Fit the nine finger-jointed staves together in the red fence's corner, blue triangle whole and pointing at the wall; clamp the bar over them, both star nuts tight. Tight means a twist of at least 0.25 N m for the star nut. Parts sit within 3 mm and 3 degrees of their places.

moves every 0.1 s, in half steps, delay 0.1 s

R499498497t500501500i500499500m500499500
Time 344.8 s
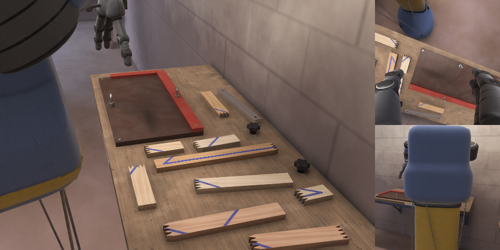C528 R449597538500600500443500582152t500408677i515590678m485590678e521467468

R503498491t500509500i500491500m500491500
R511498479t500512500i500488500m500488500
R523498461t500511499i500489499m500489499
R535498444t500508499i500490499m500490499
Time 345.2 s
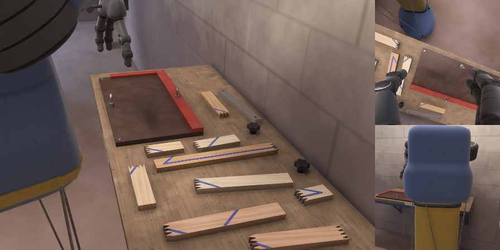C528 R451597536500600500443500582139t500418677i515580679m485580679e523466467

R546500431t500507500i500489500m500489500e558492452
R554504425t500506500i500488500m500488500e560492446
R560510423t500506500i500488500m500488500e565498444
R564518422t500507500i500488500m500488500e568504441
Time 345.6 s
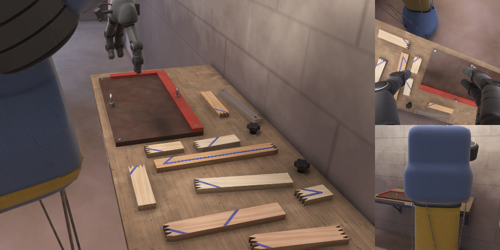C528 R462598521500600501443499582117t500427677i515566678m485566678e534465458

R566522423t500508500i500488500m500488500e566508440
R568524424t500508500i500488500m500488500e565512437
R569524426t500509500i500488500m500488500e565512433
R567526425t500509500i500488500m500488500e561512432
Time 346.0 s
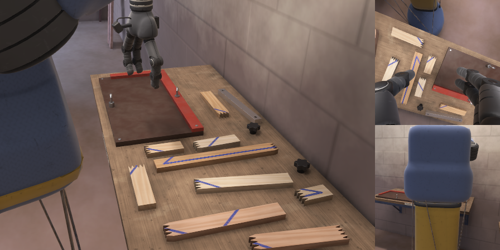C528 R477603505499600501443499582093t500436677i515552678m485552678e549466444

R568526424t500510500i500489500m500489500e557514430
R569524426t500510500i500495500m500495500e559514425
R570526424t500510500i500496500m500496500e556516422
R567526425t500512500e552518420
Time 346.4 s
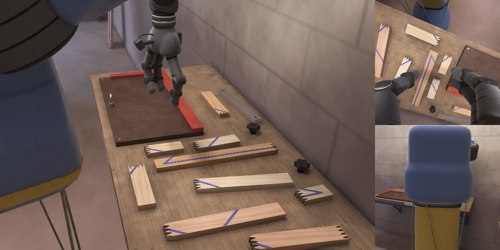C528 R492609488499600501443499582071t500448677i515541678m485541678e561468428

R564524429t500503500i500497500m500497500e547520423
R559522436t500512498i500488498m500488498e541516427
R547516448t500502500i500498500m500498500e531514439
R530510466t500513498i500493499m500493499
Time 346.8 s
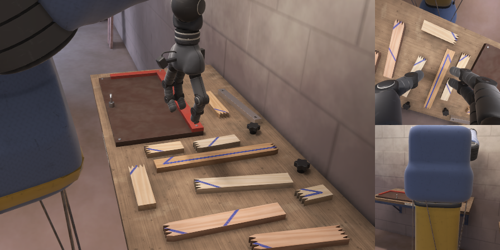C528 R506615473499600501443499582053t500459676i515534677m485534677e572472411

R515504482t500499501i500506501m500506501
R504500495
hold
R497498501t500498500i500502500m500502500
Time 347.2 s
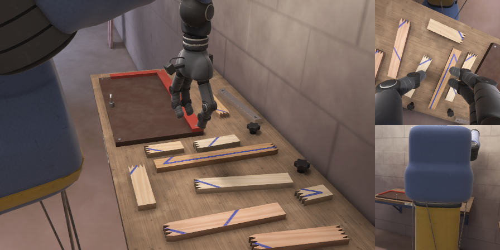C528 R510616470500600500443500582056t500460677i515538678m485538678e575473405

hold
hold
hold
R494496500
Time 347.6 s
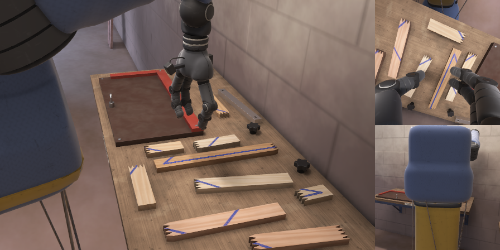C528 R510616470500600500443500582057t500459677i515539678m485539678e575473405

R493496502
hold
hold
hold
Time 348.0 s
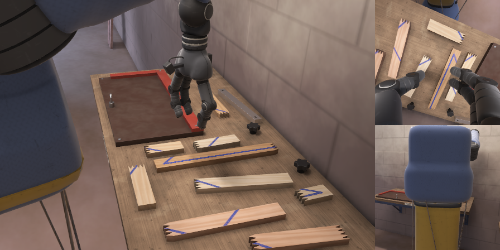C528 R509616470500600500443500582057t500459677i515539678m485539678e575473405

hold
Re502500501
R497500501e504498506
R497500501e508498509
Re508500509
Re508498509
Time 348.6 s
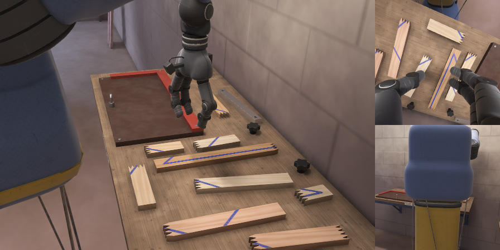C528 R509616470500600500443500582057t500459677i515539678m485539678e575472407

Re508498507
R498496499e508496507
Re508500503
R498496499
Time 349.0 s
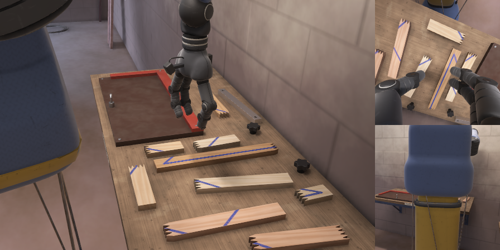C528 R509616470500600500443500582057t500459677i515539678m485539678e576470410

hold
hold
hold
hold
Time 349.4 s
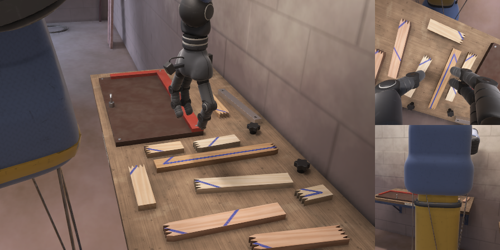C528 R509616470500600500443500582057t500459677i515539678m485539678e577470410

B500502500
B499507499
R495498503 B498515497
B497523496
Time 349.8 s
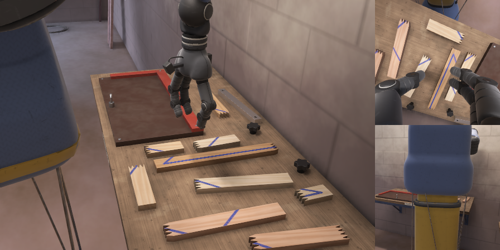C528 R509616471499600500444499583057t500459677i515539678m485539678e576470411

B496531495
B495539494
B494546493
B494551492
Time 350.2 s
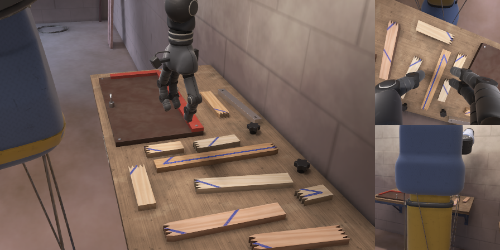C528 R499616481500600500445500583057t500459677i515539678m485539678e567470419

B493557491
B492562490
B492566489
B492569489
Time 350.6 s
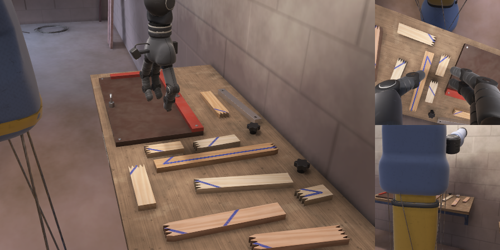C528 R485616497500600500447500585057t500459677i515539678m485539678e552470432

B492570489
B491571489
B491571489
B492570489
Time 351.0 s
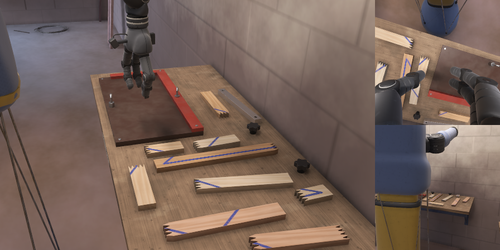C528 R469616517500600500450500587057t500459677i515539678m485539678e533470450

B492569489
B492565489
B492562490
B493557491
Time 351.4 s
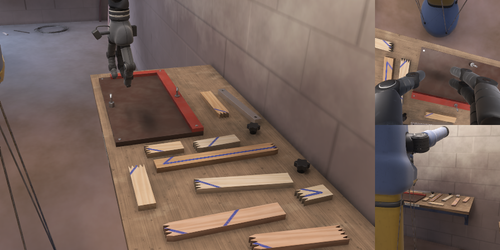C528 R453616537500600500453500588057t500459677i515539678m485539678e516470468

B494551492
B494545493
B495538494
B496530495
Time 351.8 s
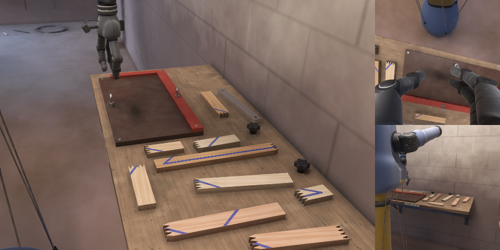C528 R443616552500600500455500589057t500459677i515539678m485539678e503470482

B497522496
B498514498
B500507499
hold
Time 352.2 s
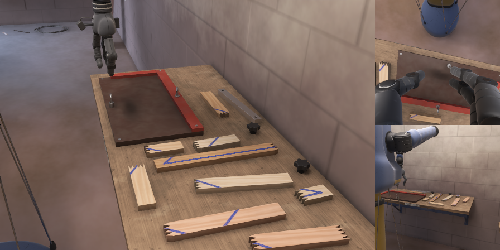C528 R438616558500600500456500590057t500459677i515539678m485539678e497470488

hold
hold
hold
hold
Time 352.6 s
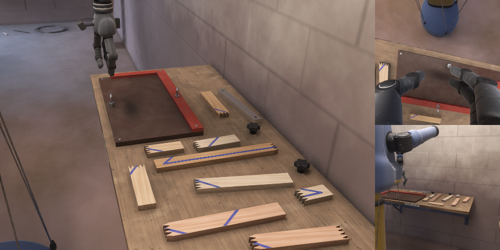C528 R439616558500600500456499590057t500459677i515539678m485539678e497470489

hold
hold
hold
R509502505500494500500
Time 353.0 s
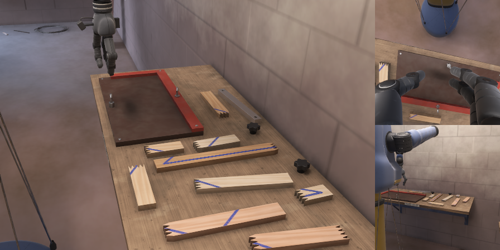C528 R439616558500600500456500590057t500459677i515539678m485539678e496470489

R526504511500488500500
R547510516500478500500
R566516522500470500500e506508481
R587522529500462500500e505508485
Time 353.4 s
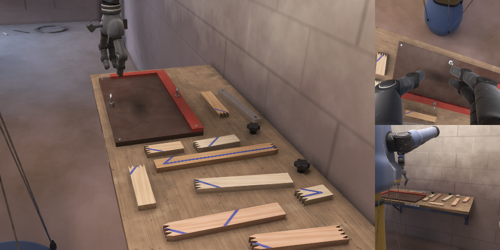C528 R447618560499600500445500584057t500459677i515539678m485539678e497471487

R604524535501454498500e507512485
R614526536501450498500e508516490
R614526536501448498500e504512499
R614526538503448499500e508526501
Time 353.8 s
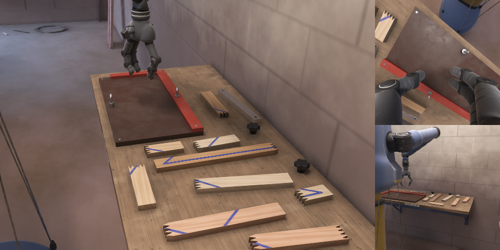C528 R470624568499600500420499560057t500459677i515539678m485539678e498473485

R616526539503448499500e514548496
R616526537501450498500e511544506
R617528535501450498500e511556510
R616524539501448496500e511560512
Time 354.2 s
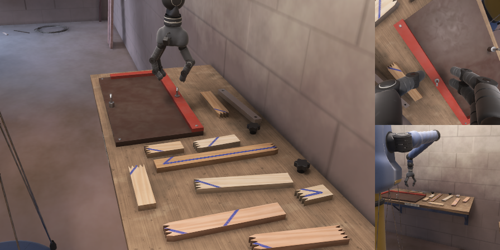C528 R499631577498600500402498521057t500459677i515539678m485539678e501483487

R613528535501450498500e508564520
R612528537501450498500e503562535
R606532535501452496500e500560538
R587540531501460496500e496556543
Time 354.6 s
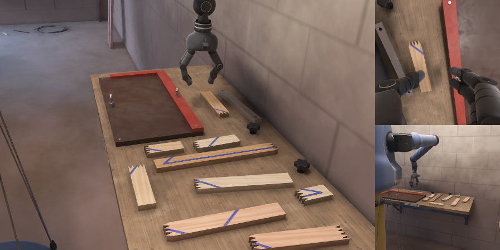C528 R520637584498600499401498488057t500459677i515539678m485539678e502492491

R560548522501472496500e497560535
R532544513501484496500e499562521
R511536504e501550509
R499518502501498498500e499530508
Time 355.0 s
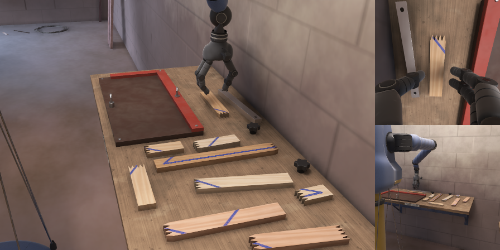C528 R533647587498600500405498470057t500459677i515539678m485539678e501504497

hold
hold
hold
hold
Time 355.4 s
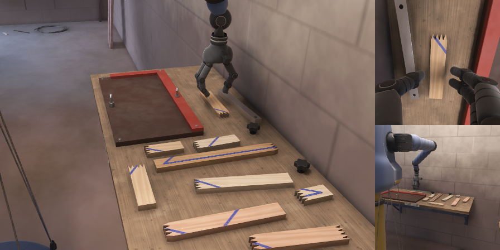C528 R533648588499600500405499470057t500459677i515539678m485539678e501507498

hold
R497506501
R499514502
R499526502
R499532502
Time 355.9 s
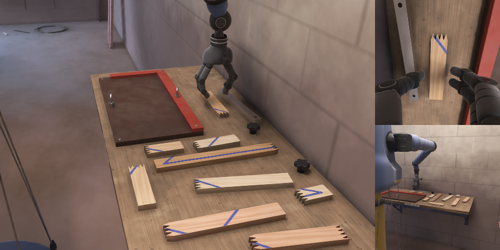C528 R533650588499600500405499470057t500459677i515539678m485539678e501508498

R497536501
R497534501
R496528501
R496518499
